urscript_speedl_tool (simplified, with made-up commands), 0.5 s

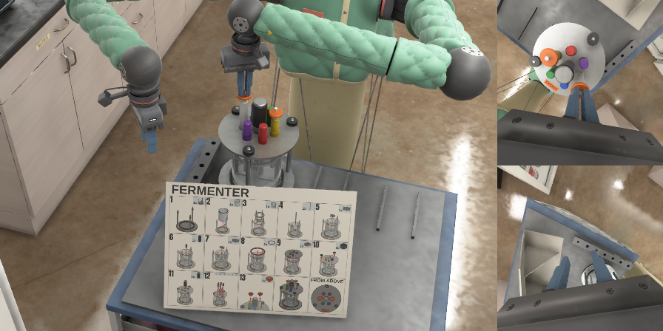R -206 1013 1163, 0 100 0, -40 0 92, 40. L 13 989 1335, -1 100 0, -97 -1 -23, 6. Base. Camera 1304, 2 68 73, 100 -2 0

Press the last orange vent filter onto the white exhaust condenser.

right: speedl(in_tool([0.002, -0.002, 0.002, 0.00, 0.00, 0.00]), a=5)
right: rq_move(163)
left: speedl(in_tool([0.003, 0.002, -0.026, 0.00, 0.00, 0.00]), a=5)
left: rq_move(215)
set_base([0.000, 0.000, 0.000])
